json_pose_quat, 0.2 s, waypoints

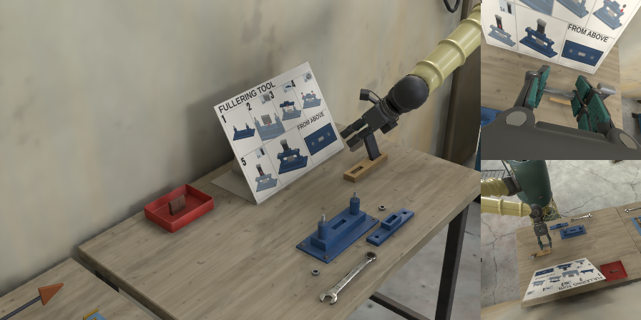R 721 -159 160, 66 -17 -73, -26 -97 0, 49. Base. Camera 223 1330 988, 44 -74 -50, -87 -48 -5
{"arm": {"position": [0.721, -0.159, 0.160], "rotation": [0.047, 0.923, -0.121, 0.363], "gripper": 0.049}, "base": [0.000, 0.000, 0.000]}

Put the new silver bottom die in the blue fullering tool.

{"arm": {"position": [0.712, -0.108, 0.169], "rotation": [0.047, 0.922, -0.120, 0.365], "gripper": 0.035}}
